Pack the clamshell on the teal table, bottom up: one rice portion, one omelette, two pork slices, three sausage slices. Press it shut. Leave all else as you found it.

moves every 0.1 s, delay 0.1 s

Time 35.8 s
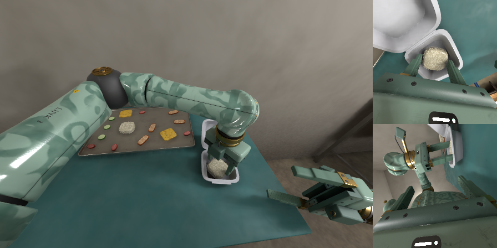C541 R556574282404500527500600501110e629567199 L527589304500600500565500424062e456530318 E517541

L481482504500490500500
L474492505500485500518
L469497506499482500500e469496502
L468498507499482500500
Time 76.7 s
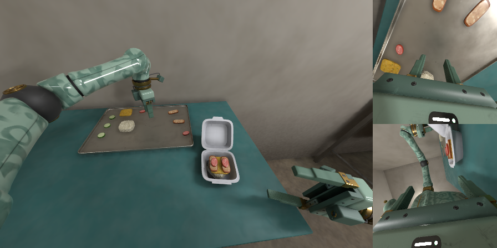C541 R556574282404500527501600501110e630567198 L457584368500600499549499413046e410540313 E517541

L470503535501515501500
L477502527501512500500
L487500516501507500500
hold
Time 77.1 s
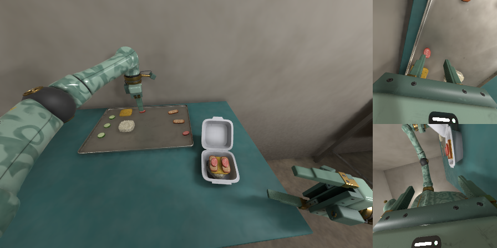C541 R556574282404500527501600501110e630567198 L443586382501600499528499404046e417541316 E517541

hold
hold
hold
L501504503500504500487
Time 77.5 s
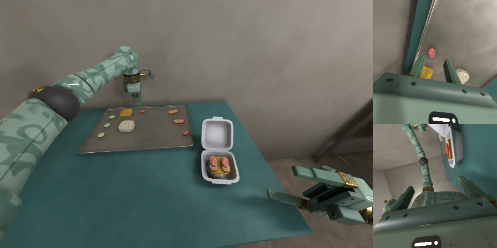C541 R556574282404500527500600501110e630567198 L442586384500600500526500403046e418541316 E517541

L501510506500508500500
L502515506500507500500
L501518504
L500519501
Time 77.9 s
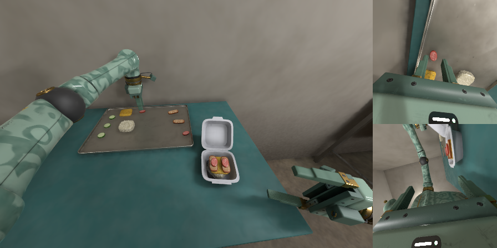C541 R556574282404500527500600501110e629567198 L443590386500600500519500402033e422543317 E517541

L500518500
L500512500
hold
hold
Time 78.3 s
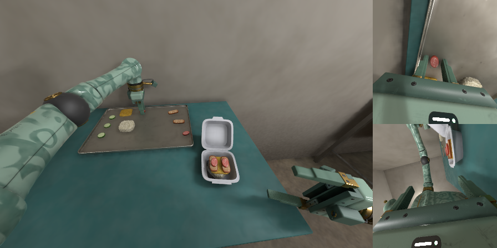C541 R556574282404500527501600501110e630567199 L443596387500600500518500402033e423546317 E517541

hold
hold
L500502499500500500487
hold
hold
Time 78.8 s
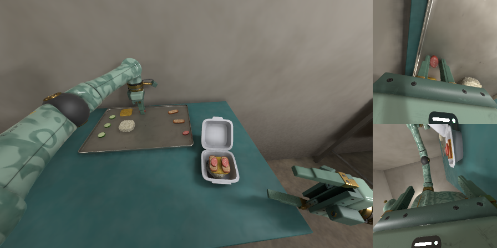C541 R556574282404500527500600501110e629567199 L443596387500600500518500402020e422546317 E517541

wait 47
L500499500
L500487499
L502472498
L509466490
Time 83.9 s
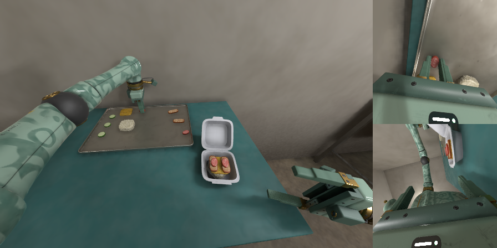C541 R556574282404500527500600500110e630567198 L443593386500600500518500402020e422545317 E517541

L517471479500501500500
L525482469500502500500
L532491461500502500500
L536496456499502500500
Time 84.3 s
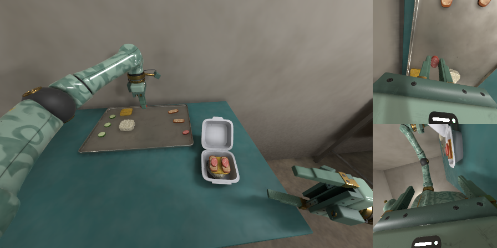C541 R556573282404500527500600501110e630567198 L451583377500600501516501401020e416541315 E517541

L536497455499502500500
L536497456499502500500
L536496456499502499500
L537496456499502499500
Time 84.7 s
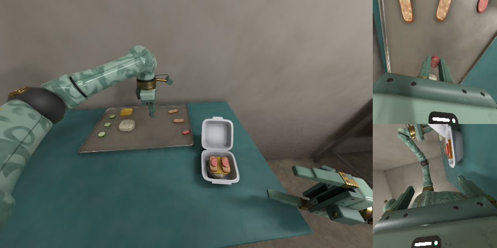C541 R556574282404500527500600501110e630567198 L466581359499600501514501401020e411541313 E517541

L537497456499502499500
L537496456499502499500
L536496455499502500500
L537496455499502500500
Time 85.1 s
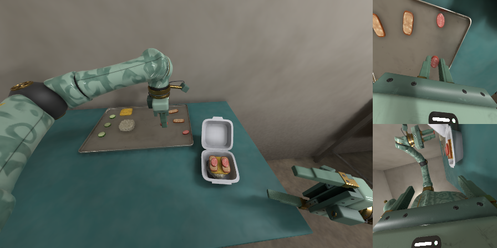C541 R556574282404500527500600501110e630567198 L481580341500600501511501401020e413538314 E517541

L537497456499502499500
L538497458499502499500
L540497459499502500500
L543498463499502500500
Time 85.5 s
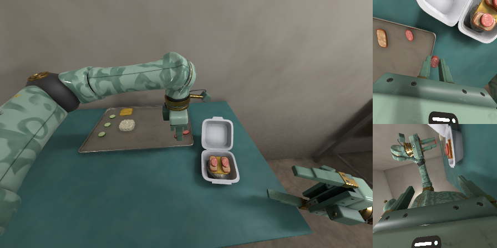C541 R556574282404500527501600501110e630567198 L497579323500600501508501400020e423534317 E517541

L545499466500502499500
L547500471500502499500
L548501474e550500499
L543501479499501499500
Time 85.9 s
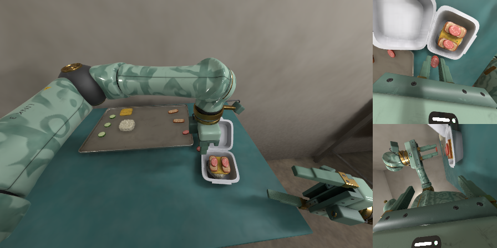C541 R555574282404500527501600501110e630567198 L516579309499600501505501400020e442530319 E517541

L534501485500501499500
L519501492
hold
hold
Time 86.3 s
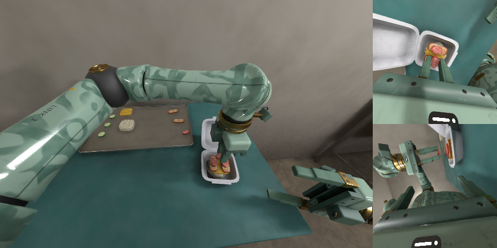C541 R555573282404500527500600501110e629567198 L528579304500600500504501400020e456530318 E517541

hold
L500499499
hold
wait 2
L500507499
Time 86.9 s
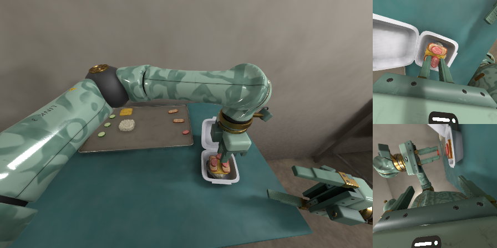C541 R556573282404500527500600501110e629567198 L528579304500600500504500400020e456530318 E517541

L501514498
L501516498
L501512499
L500507499
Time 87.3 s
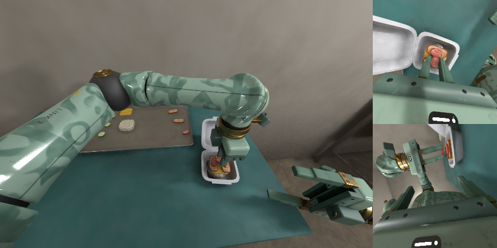C541 R556574282404500527500600501110e629567198 L528584304500600500504500400020e457533318 E517541

L500502499500500500504
hold
L499497500500500500496
L499484502
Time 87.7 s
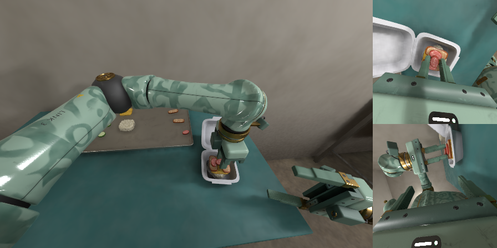C541 R556573282404500527500600501110e629567198 L528586303500600500504500400024e457534318 E517541

L500472504500499500500
L501475505499493499500
L500486505498486499500
L500492506498482498500e496495500
